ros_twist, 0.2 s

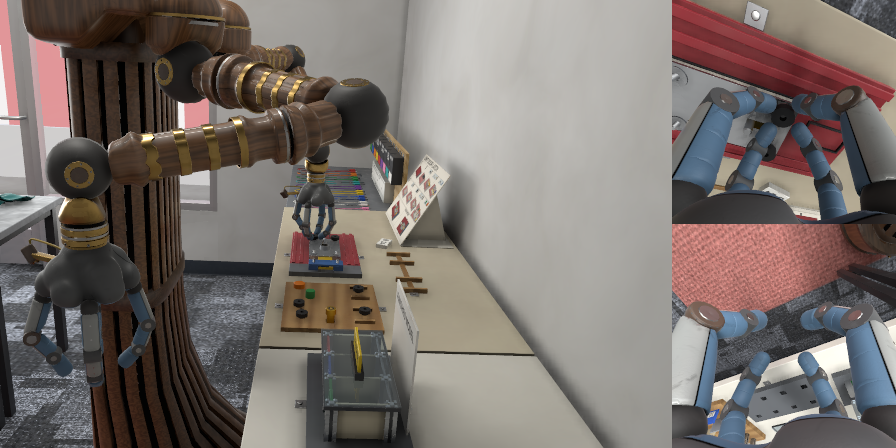R 48 -720 199, 0 0 -100, 94 34 0, 60, tips 0 -40 179, 40 0 179, 0 40 179, -40 0 179. L 366 358 58, 0 0 -100, -92 40 0, 33, tips 0 27 178, 26 0 178, 0 -26 178, -27 0 178. Base. Camera 349 -1459 644, 5 96 -29, 100 -3 5

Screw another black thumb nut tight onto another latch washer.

right_twist: {linear: {x: -0.001, y: 0.002, z: 0.001}, angular: {x: 0.00, y: 0.00, z: 0.00}}
right_gripper: {position: 0.060}
right_thumb: {thumb_x: 0.000, thumb_y: 0.000, thumb_z: 0.000}
right_index: {index_x: 0.000, index_y: 0.000, index_z: 0.000}
right_middle: {middle_x: 0.000, middle_y: 0.000, middle_z: 0.000}
right_ring: {ring_x: 0.000, ring_y: 0.000, ring_z: 0.000}
left_twist: {linear: {x: 0.000, y: 0.000, z: 0.000}, angular: {x: -0.01, y: 0.03, z: 2.00}}
left_gripper: {position: 0.036}
left_thumb: {thumb_x: 0.000, thumb_y: 0.006, thumb_z: 0.007}
left_index: {index_x: 0.006, index_y: 0.000, index_z: 0.005}
left_middle: {middle_x: 0.002, middle_y: -0.005, middle_z: 0.005}
left_ring: {ring_x: -0.004, ring_y: 0.000, ring_z: 0.005}
cmd_vel: {linear: {x: 0.000, y: 0.000}, angular: {z: 0.00}}
